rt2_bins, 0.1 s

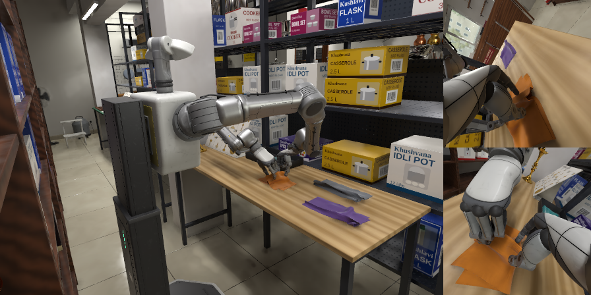R 633 -30 50, -14 1 -99, 6 100 0, 20, tips 14 26 134, 16 76 135, 7 47 80, -11 43 71. L 566 -15 46, 36 -2 -93, 0 100 -2, 20, tips 14 -25 134, 17 -76 135, 7 -47 80, -11 -43 71. Base. Camera -340 -1016 597, 51 82 -28, 84 -54 -6

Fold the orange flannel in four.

0 128 127 132 128 126 128 206 128 128 128 128 128 128 128 128 128 128 128 128 128 127 132 129 129 128 205 128 128 128 128 128 128 128 128 128 128 128 128 128 128 128
